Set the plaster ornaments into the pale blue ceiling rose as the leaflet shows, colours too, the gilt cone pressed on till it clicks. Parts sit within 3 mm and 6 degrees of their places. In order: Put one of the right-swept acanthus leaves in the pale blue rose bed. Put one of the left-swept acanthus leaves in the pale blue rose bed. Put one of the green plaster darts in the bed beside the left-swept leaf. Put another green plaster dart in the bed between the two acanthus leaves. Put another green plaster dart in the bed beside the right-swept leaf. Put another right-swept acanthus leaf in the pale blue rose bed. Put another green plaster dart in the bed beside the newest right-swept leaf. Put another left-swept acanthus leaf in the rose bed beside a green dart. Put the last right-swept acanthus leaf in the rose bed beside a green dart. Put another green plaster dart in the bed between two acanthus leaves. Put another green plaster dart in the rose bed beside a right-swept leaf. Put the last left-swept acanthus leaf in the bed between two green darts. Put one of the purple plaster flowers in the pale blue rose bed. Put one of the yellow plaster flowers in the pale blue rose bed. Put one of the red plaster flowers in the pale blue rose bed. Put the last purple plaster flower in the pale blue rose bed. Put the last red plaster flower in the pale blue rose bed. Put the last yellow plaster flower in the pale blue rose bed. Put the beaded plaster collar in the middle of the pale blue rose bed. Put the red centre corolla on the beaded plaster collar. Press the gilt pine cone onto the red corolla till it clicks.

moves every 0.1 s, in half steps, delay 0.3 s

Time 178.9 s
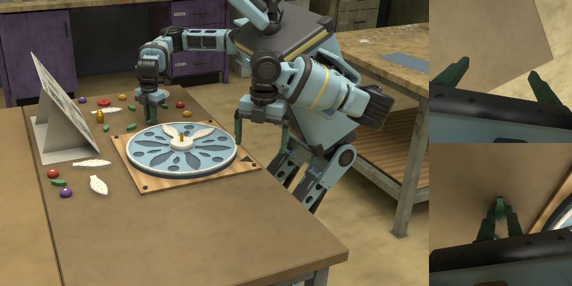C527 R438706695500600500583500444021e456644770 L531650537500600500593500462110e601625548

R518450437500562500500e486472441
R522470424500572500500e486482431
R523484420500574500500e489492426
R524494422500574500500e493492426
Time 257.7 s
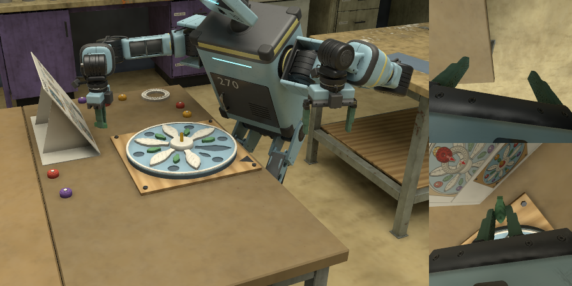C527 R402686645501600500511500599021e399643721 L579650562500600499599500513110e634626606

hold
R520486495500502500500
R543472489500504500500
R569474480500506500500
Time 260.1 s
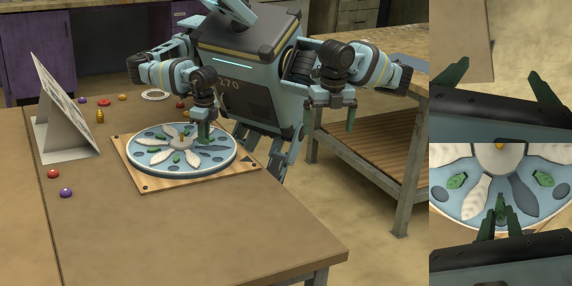C527 R493690619501600500542500591021e438645672 L579650562500600500599500513110e634626606

hold
R499512498
R501522496e502502499
R501528496e499506503
R501524497
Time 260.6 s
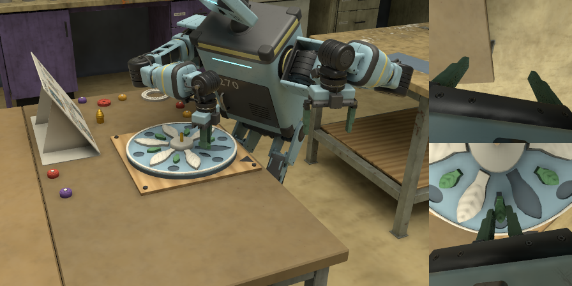C527 R493692619500600500543500591021e438646672 L579650562500600500599500513110e634626606

R500520500
R500514500
R500510500
R500508500
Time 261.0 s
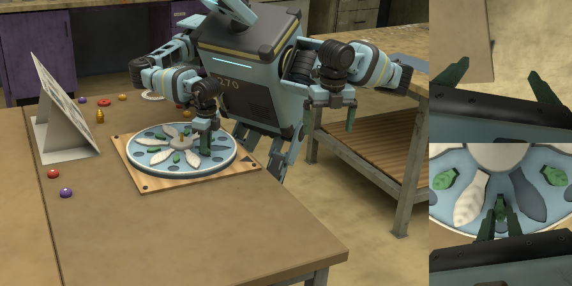C527 R493697619500600500542500591021e438647672 L579650562500600500599500513110e634626606

hold
R500506500500498500500
hold
hold
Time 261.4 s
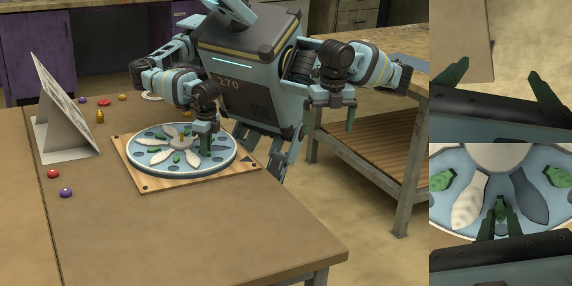C527 R493699619500600500542500591021e438648672 L579650562500600499599500513110e634626606

R499502498499500498510
R499502498499500498508
R500494500
R499468503500502500500
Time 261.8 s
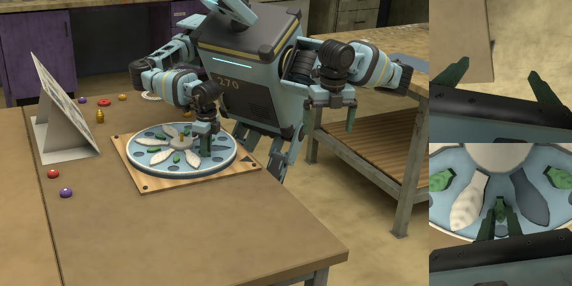C527 R493700619500600500542500591021e438649672 L579650562500600500599500513110e634626606

R494442506500506500500
R473434520501510502500
R449440537500516500533
R429458552500522500500
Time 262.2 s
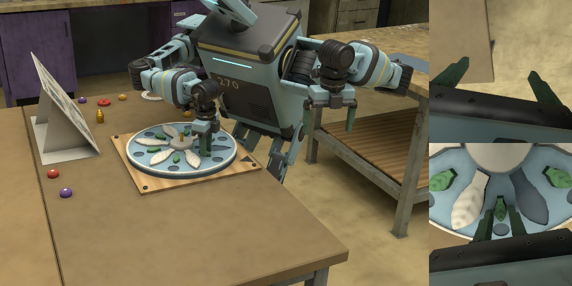C527 R493697619501600500542500591029e438648672 L579650562500600500599500513110e634626606

R418476562500524500500e426490560
R412488564500526500500e421494572
R412496564502528499500
R415500566503530501500
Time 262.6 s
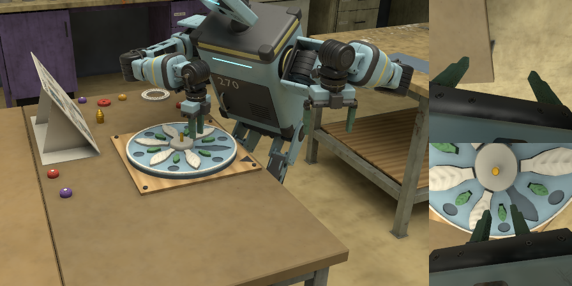C527 R483684626501600499553500585043e428643679 L579650562500600500599500513110e634626606

R413500566501532502500
R413500566500532500500
R410500565502532499500e448498601
R412500564502534499500
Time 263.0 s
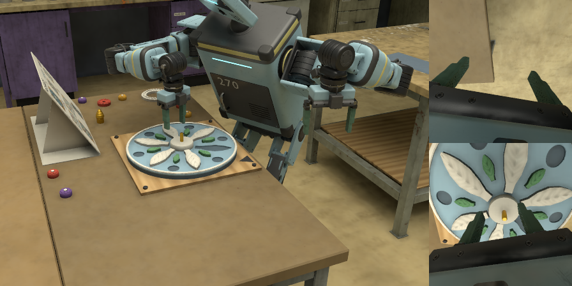C527 R464683641500600499570500572062e412642696 L579650562500600500599500513110e634626606

R412500564502534499500
R413500566500534500500
R415500566501536502500
R412500564501538502500
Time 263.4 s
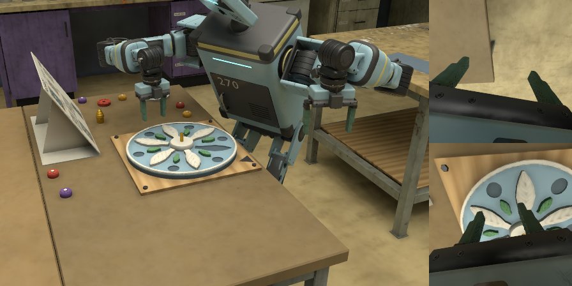C527 R445683656501600499586500552062e401643717 L579650562500600500599500513110e634626606

R414500564500536500500
R412500564502536499500e501490595
R412502564502536499500e507488588
R414500564500538500500e512492583
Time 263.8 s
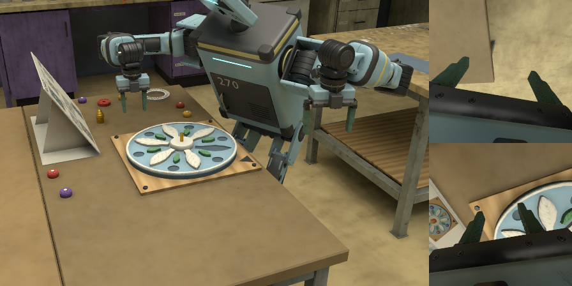C527 R425683670500600499597500526062e396643740 L579650562500600500599500513110e634626606

R412500564501538502500e515492580
R412500564501536502500
R414498564500536500500
R413502566500536500500
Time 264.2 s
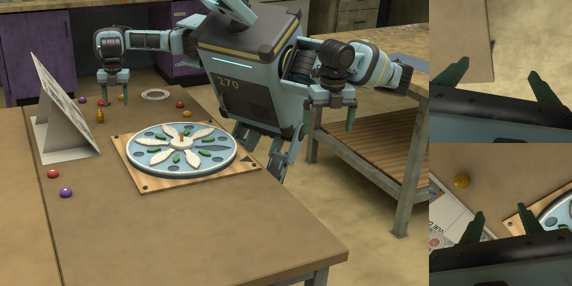C527 R406683685500600499600500498062e398641761 L579650562500600500599500513110e634626606

R412500564501534502500
R412500564501534502500
R414500564500534500500
R414500562500532500500
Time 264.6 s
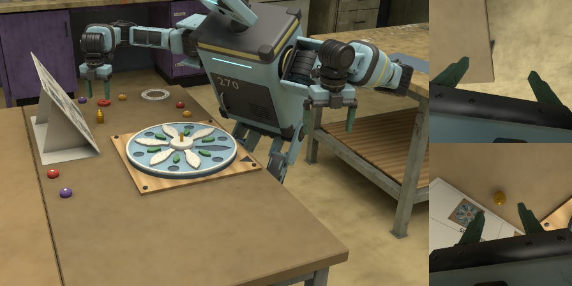C527 R387683700500600499595500470062e402640775 L579650562500600500599500513110e634626606

R412500563500530500500
R412500563501530502500
R408500559501528502500
R406500552500526500500
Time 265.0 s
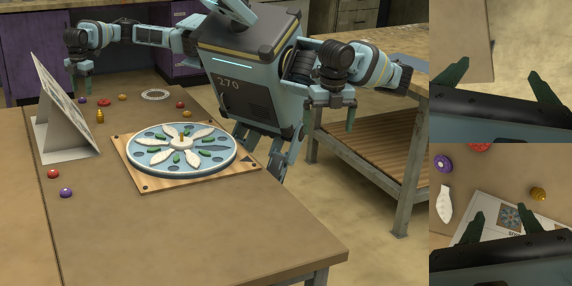C527 R367683714500600499585499447062e405639781 L579650562500600500599500513110e634626606

R407504543500524500500e483500464
R419522530501522502500e484502459
R440538517501518502500e484506461
R466546506503512501500
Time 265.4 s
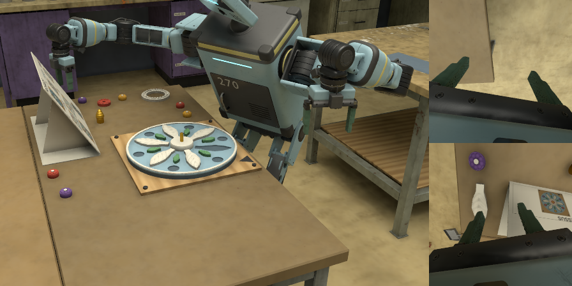C527 R347683728500600499571499430062e404640779 L579650562500600500599500513110e634626606

R485542499501508502500
R496526499
R500508500
hold
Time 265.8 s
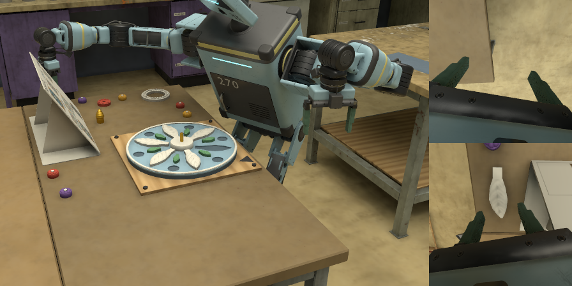C527 R334690733500600500561500421062e401641771 L579650562500600500599500513110e634626606

hold
hold
hold
R499500498
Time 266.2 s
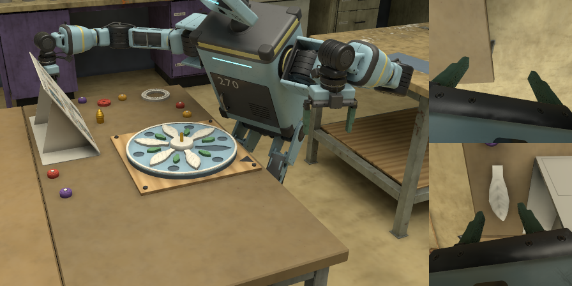C527 R333693733499600499559500420062e401642771 L579650562500600500599500513110e634626606

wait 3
R504518505
R507538508500502500500
R505546509
R503544508
R501536504
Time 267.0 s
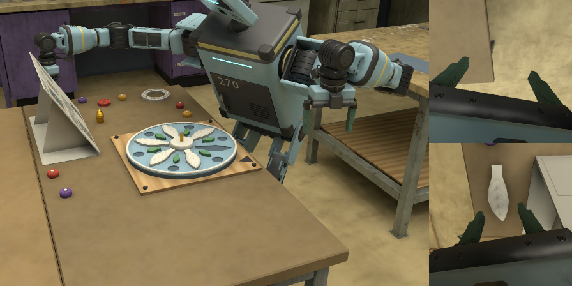C527 R334694733499600499559500420062e401642771 L579650562500600500599500513110e634626606

R502524499
R501514497
R500508500
hold
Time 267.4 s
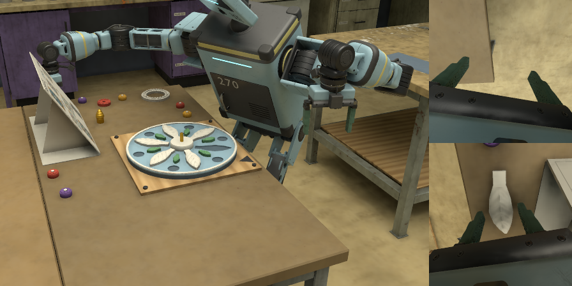C527 R334704735499600500559500419062e402644773 L579650562500600500599500513110e634626606

hold
R500500500500500500480
hold
hold
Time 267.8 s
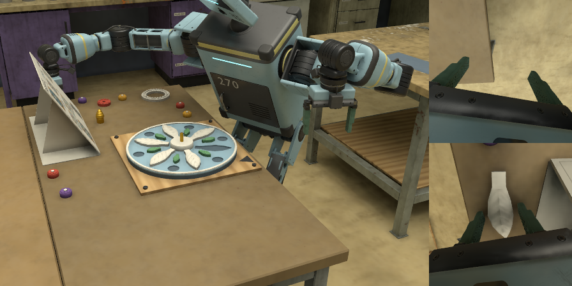C527 R335706735499600499559500419062e402645773 L579650562500600500599500513110e634626606

hold
R500498500500500500495
hold
hold
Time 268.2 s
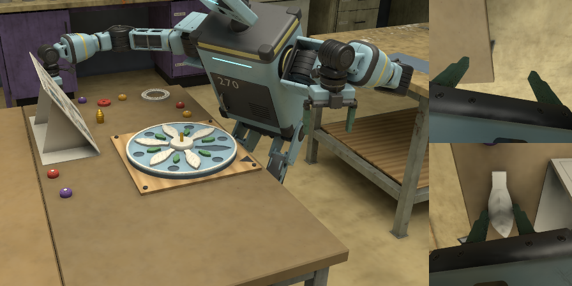C527 R335706735499600499559500419044e402645773 L579650562500600500599500513110e634626606

R500500500
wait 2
R500468500
R503436501500496500500
R517414500500488500500
R534410501500480500500
R560422502500474500500
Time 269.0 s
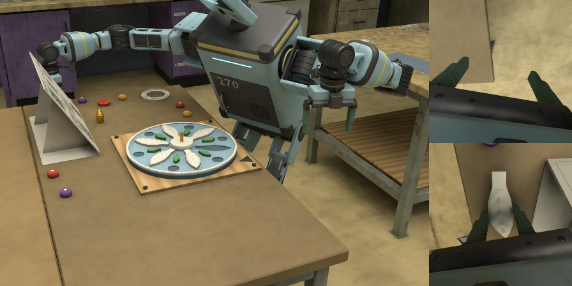C527 R334701735499600499559500419044e402644773 L579650562500600500599500513110e634626606

R584444503502470499500
R598470502502470499500
R606488499499468498500
R607496492499466498500e534490554
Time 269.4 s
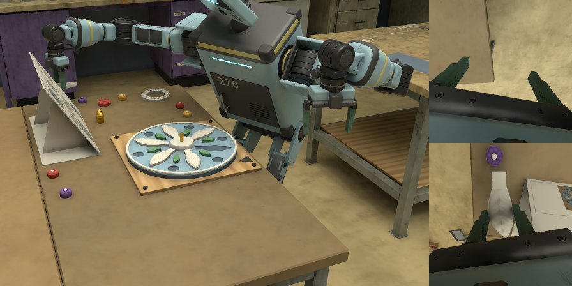C527 R345684735499600499571501430044e404640780 L579650562500600500599500513110e634626606

R605500487499464498500e527500541
R604502477499462498500e523500528
R600502465499460498500
R599502455501460497500
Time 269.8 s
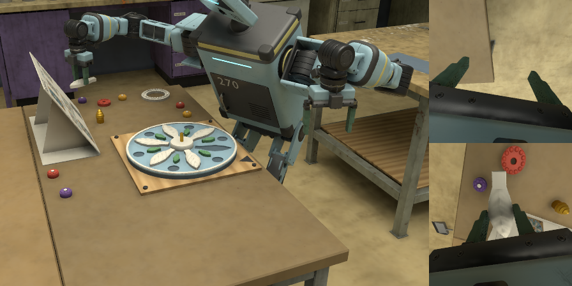C527 R367680734498600500587501450044e413636794 L579650562500600500599500513110e634626606

R596502448501460497500
R592502441499458498500
R586502436499458498500
R583500433499456498500
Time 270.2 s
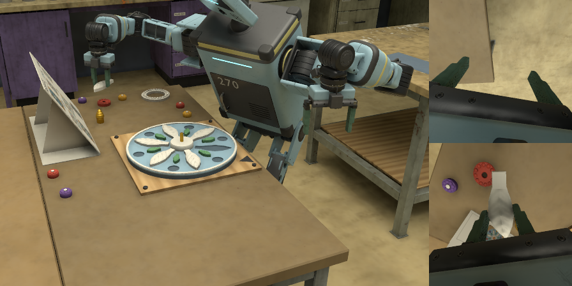C527 R389681725499600500597501478044e416636797 L579650562500600500599500513110e634626606

R579500430499456498500
R579500430499456498500
R582500431499456498500
R580500432500456500500e462506403
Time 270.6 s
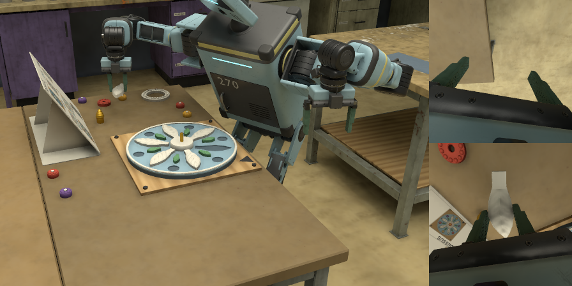C527 R408681711499600499599501511044e409637789 L579650562500600500599500513110e634626606

R580500432500456500500
R579500430500458500500
R581500429499458498500
R580500432499458498500
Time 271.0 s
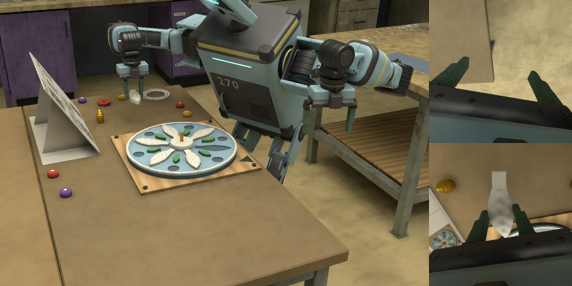C527 R426681695500600499590501543044e400640769 L579650562500600500599500513110e634626606

R578500433500458500500e505500375
R578500433500458500500
R582500431499458498500
R582500431499460498500
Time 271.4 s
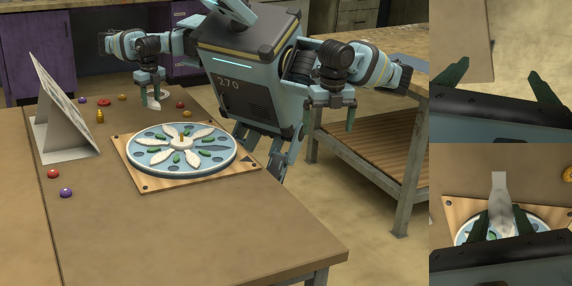C527 R444681680500600500571500570044e396642742 L579650562500600499599500513110e634626606

R580498432500462500500e539484393
R579498430498462501500e546468401
R581500429497462499500e553478408
R580500432499466498500e562490411
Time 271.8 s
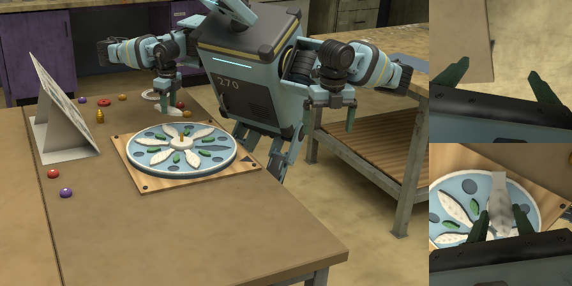C527 R462681664501600500546499589044e402642715 L579650562500600500599500513110e634626606

R580502432500468500500e568496415
R580506432500468500500e570500423
R578512433499470498500e575504429
R571524437497474499500e571510442
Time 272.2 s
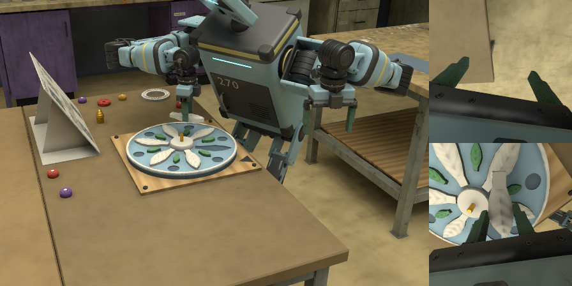C527 R479681649501600500520499598044e414637693 L579650562500600499599500513110e634626606

R564538446497476499500e561518456
R541542465497482499500
R517538483500490500500
R504524494500496500500
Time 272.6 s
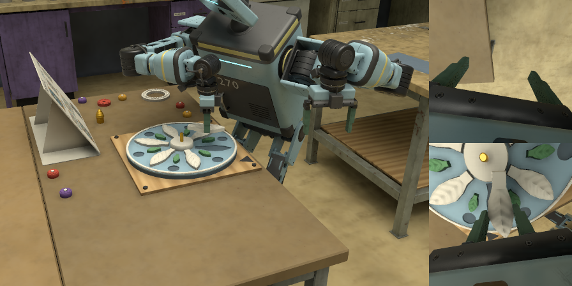C527 R496685634500600500497500600044e430638677 L579650562500600499599500513110e634626606

hold
hold
hold
hold
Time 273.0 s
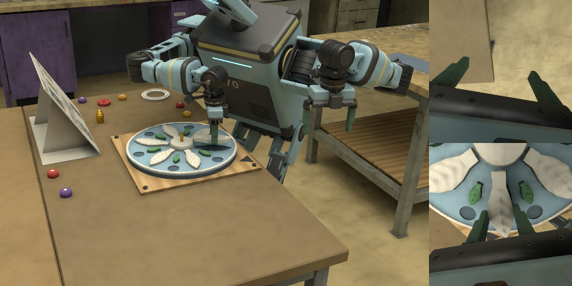C527 R500692631500600500490500600044e436642673 L579650562500600500599500513110e634626606

R501510504
R502522506
R501528504
R500526500
R500520500
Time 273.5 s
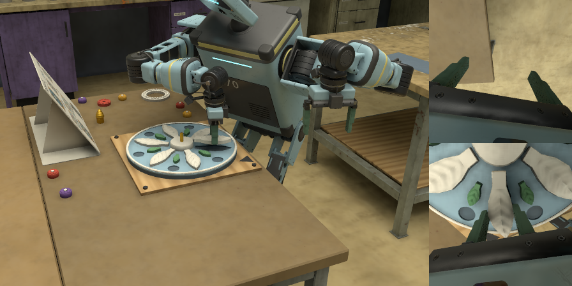C527 R500693631500600500490500600044e436642673 L579650562500600500599500513110e634626606

R500512500
R500510500
R500508500
R500504500
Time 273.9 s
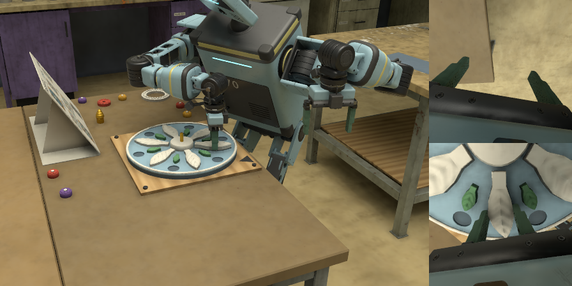C527 R500698631500600500490500600044e436646673 L579650562500600500599500513110e634626606

hold
hold
R500500500500500500510
R500500500500500500508
hold
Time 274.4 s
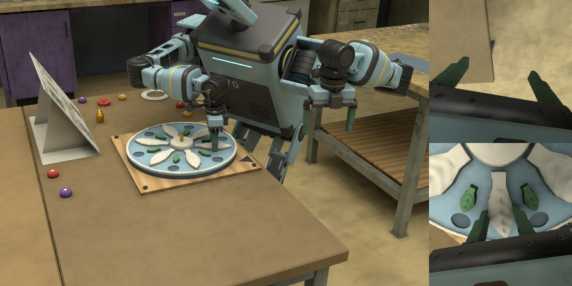C527 R500700631500600500490500600044e436647673 L579650562500600500599500513110e634626606

hold
R500484500
R498456501
R485438512500504500500
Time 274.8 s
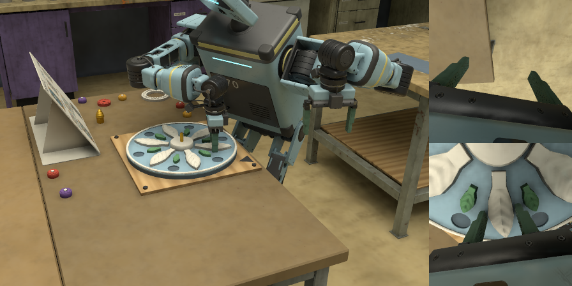C527 R500700631500600500490500600052e436647673 L579650562500600500599500513110e634626606

R466436529500510500500
R444448545500514500500e444470539
R426464555500518500500e432478553
R420482562500518500500e427494565
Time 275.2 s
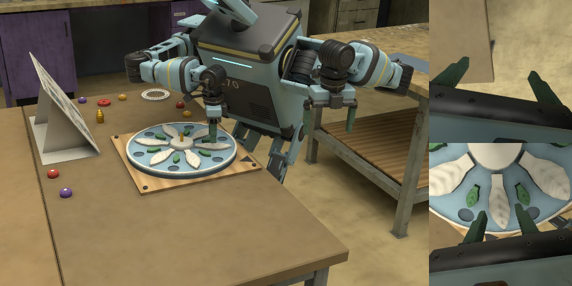C527 R498690633500600500493500600052e434643674 L579650562500600500599500513110e634626606

R417490567500520500500e427498576
R417498567502522499500e430504584
R419500564502522499500e437504587
R419502564502522499500e444502594
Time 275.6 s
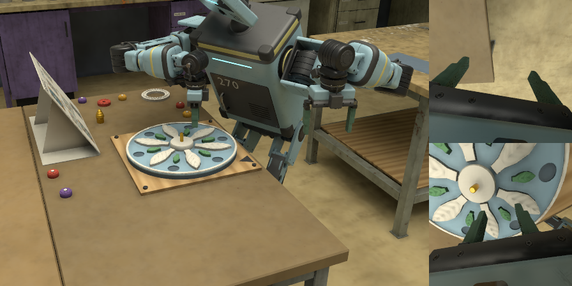C527 R482683646500600499506501600052e420638686 L579650562500600500599500513110e634626606

R419500564501522502500
R417500567501524502500
R417500567502526499500
R417500565502526499500
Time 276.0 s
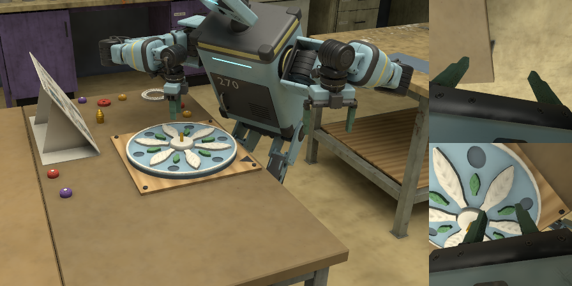C527 R464682661501600499523500597052e405639706 L579650562500600500599500513110e634626606

R417500565500526500500
R417500565501526502500
R417500565501526502500e501494618
R419502564502526499500e510492615
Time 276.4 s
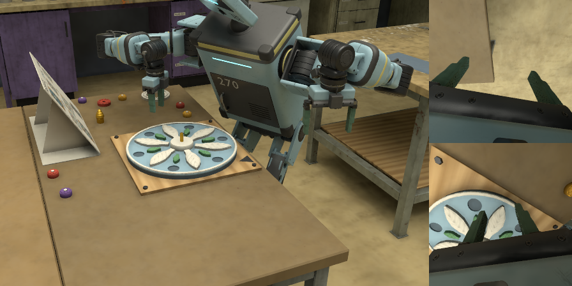C527 R446682675501600499542500591052e397640731 L579650562500600500599500513110e634626606

R419500564502528499500
R419500564500528500500
R417500565500526500500
R419500564501526502500
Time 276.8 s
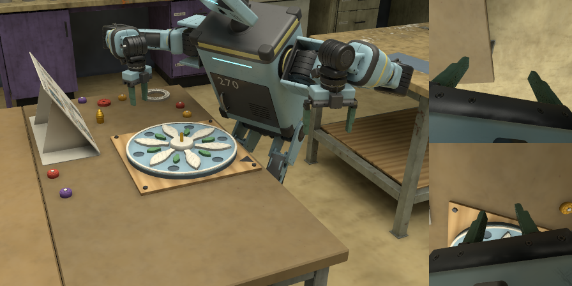C527 R427682690501600499559500580052e397639758 L579650562500600500599500513110e634626606

R417500565501526502500
R419500564500526500500
R417500565500526500500
R417500565501524502500
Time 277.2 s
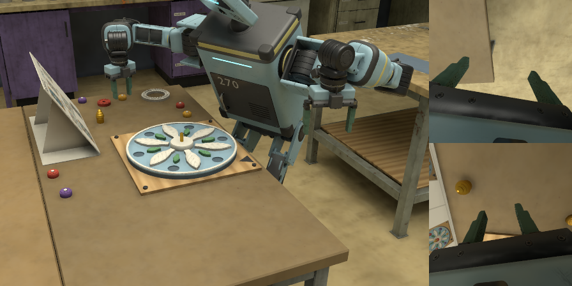C527 R409683705501600499575500566052e404639779 L579650562500600500599500513110e634626606

R418500562501522502500
R419500564500522500500e519502529
R417500565500522500500e516506522
R417502565501522502500
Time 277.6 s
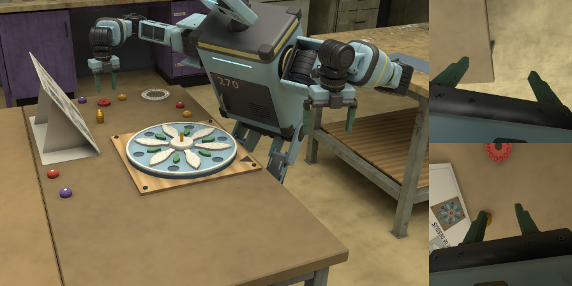C527 R391682720500600499586500551052e412637792 L579650562500600500599500513110e634626606

R419508564501520502500
R422518561500518500500
R428532555500516500500
R442540541501512502500
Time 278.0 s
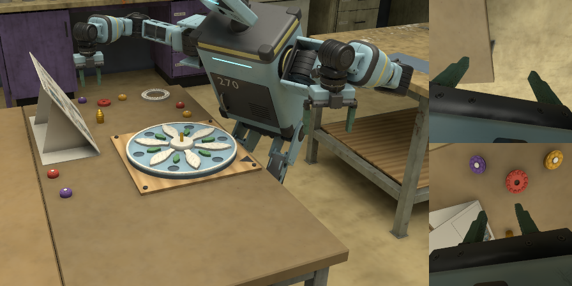C527 R372683735500600499593500536052e416637797 L579650562500600500599500513110e634626606

R467540522501508502500
R488530508
R499514503500502500500
hold
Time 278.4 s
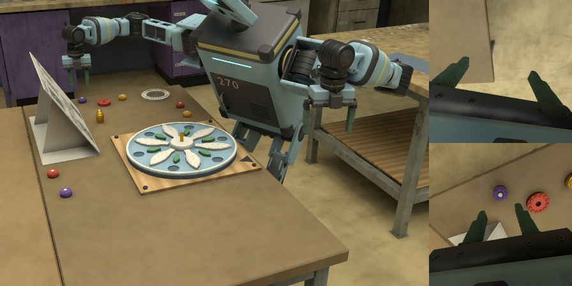C527 R358691746500600499597500525052e416637797 L579650562500600500599500513110e634626606

hold
R503518503
R507538508
R508546510
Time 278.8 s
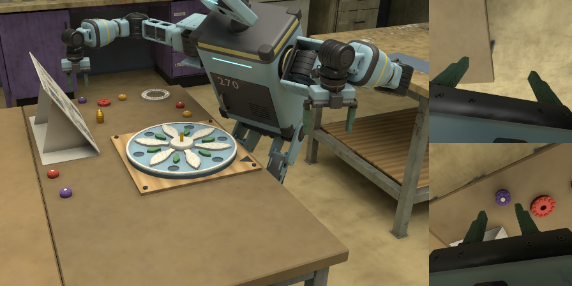C527 R358693746500600499597500524052e416637797 L579650562500600500599500513110e634626606

R505544507
R503534503
R500524500
R499514498
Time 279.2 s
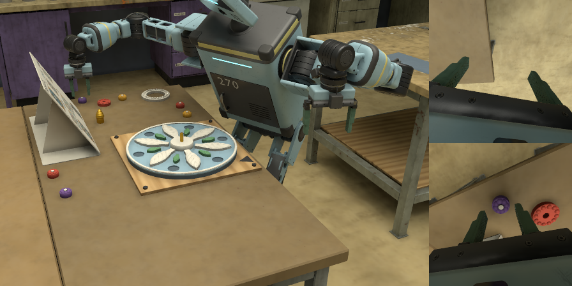C527 R359701748500600499597500524052e416637798 L579650562500600500599500513110e634626606

R500508500
hold
hold
R500500500500500500480
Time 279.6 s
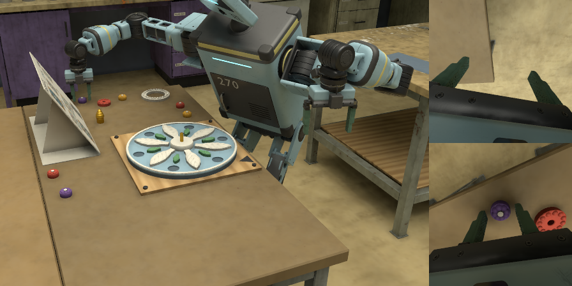C527 R359705748500600499597500524052e416637798 L579650562500600500599500513110e634626606

hold
hold
hold
hold
